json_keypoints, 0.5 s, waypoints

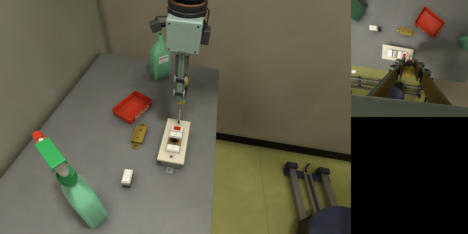R 951 -184 210, 0 0 -100, 3 -100 0, 31. Base. Camera 903 312 631, 8 -67 -74, -98 -17 5
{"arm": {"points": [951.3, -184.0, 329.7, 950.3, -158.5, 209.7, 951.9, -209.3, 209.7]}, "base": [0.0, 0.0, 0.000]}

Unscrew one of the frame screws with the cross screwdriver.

{"arm": {"points": [949.4, -181.1, 327.7, 942.2, -173.5, 207.8, 956.1, -188.1, 207.7]}}
